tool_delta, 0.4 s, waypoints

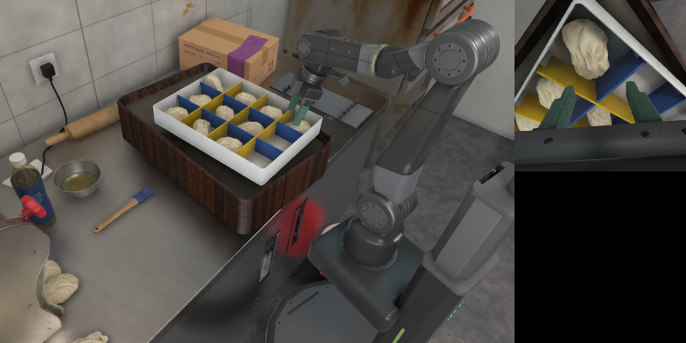R 167 716 990, -25 97 -3, 14 1 -99, 62. Base. Camera 1766, 6 69 72, 100 -8 0

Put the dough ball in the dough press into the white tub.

R403555506500492502508 B500500500
